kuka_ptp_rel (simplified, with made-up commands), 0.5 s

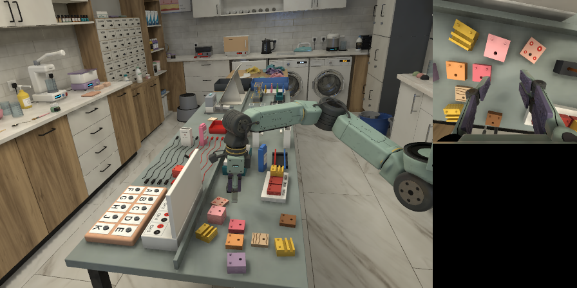R joints 25 110 -84 94 -72 91 32, 708 228 96, 5 4 -100, 62 -78 0, 56. Torso joints 618. Base. Camera 172 870 631, 63 -67 -39, -75 -66 -6

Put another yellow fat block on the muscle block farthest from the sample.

PTP_REL {A1 -17.87, A2 -1.43, A3 -5.05, A4 -10.61, A5 -5.21, A6 -0.07, A7 32.26}
